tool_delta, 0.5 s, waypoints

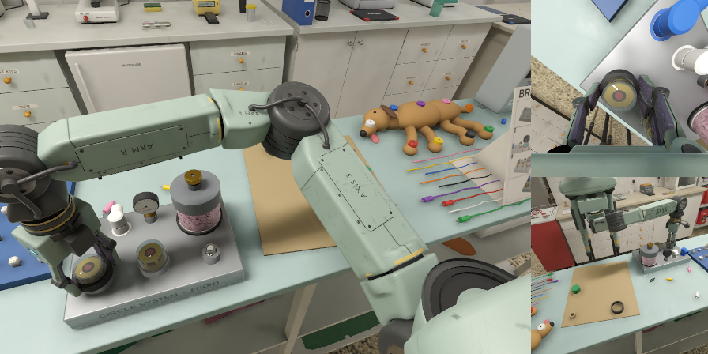R -278 481 251, 0 100 0, 43 0 90, 59. Base. Camera 558, 4 69 72, 100 -5 0

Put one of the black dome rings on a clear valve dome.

R499500501501500627493 B499500500
